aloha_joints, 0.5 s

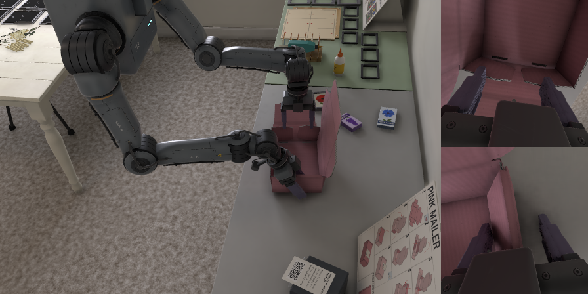R joints 4 2 -16 87 7 -62 6, 550 -154 30, 50 3 -87, 6 -100 0, 69. L joints 29 -10 3 63 -77 -96 -7, 533 78 85, 2 -9 -100, -100 -5 -2, 81. Torso joints 609. Base. Camera 561 -1127 1131, -18 71 -68, 98 16 -10
[0.509, -0.181, 0.051, 1.108, -1.351, -1.670, -0.127, 0.86, 0.075, 0.033, -0.276, 1.524, 0.117, -1.077, 0.105, 0.73, 0.609, 0.000, 0.000, 0.000]

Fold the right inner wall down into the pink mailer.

[0.512, -0.169, 0.032, 1.070, -1.331, -1.646, -0.131, 0.87, 0.068, 0.040, -0.278, 1.535, 0.124, -1.078, 0.104, 0.19, 0.608, 0.000, 0.000, 0.000]
